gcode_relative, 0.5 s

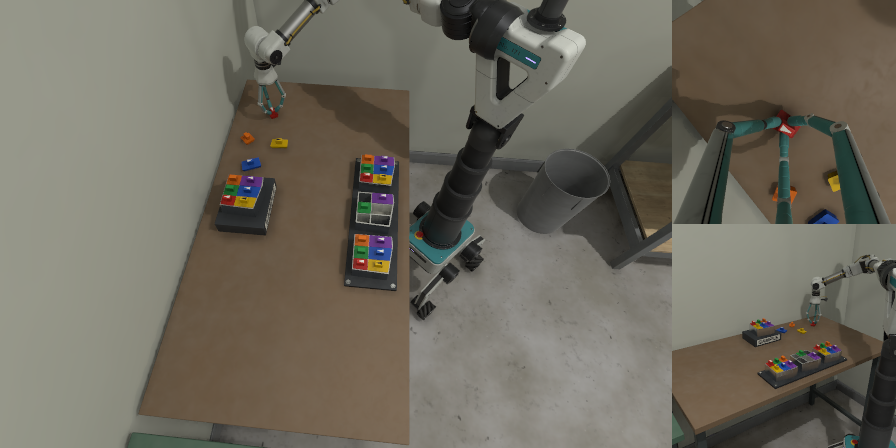R 368 -711 887, 0 0 -100, 23 97 0, 14, tips 0 -12 200, 11 6 200, -13 8 200. Base. Camera 944 307 1946, -34 -37 -86, -74 67 0

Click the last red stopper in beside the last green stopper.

G91 G1 X-0.6 Y27.6 Z44.1 A0.1 B0.1 C-5.3 S0.0
M100 (thumb) 0.0 12.4 -4.6
M100 (index) -16.3 -9.3 -6.9
M100 (middle) 16.4 -9.4 -7.4
